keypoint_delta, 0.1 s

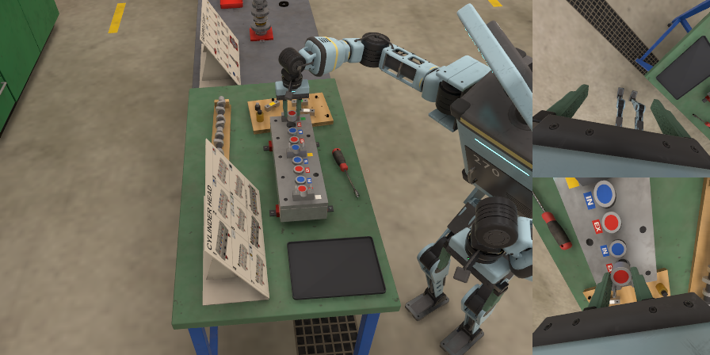R 52 1059 1329, 0 100 0, -100 0 -8, 34. L 386 890 527, 0 100 0, -54 0 84, 110. Base. Camera 1229, -3 72 69, 100 4 0

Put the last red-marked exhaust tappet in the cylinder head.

R500509503467500499533500504 L500500500 B500500500
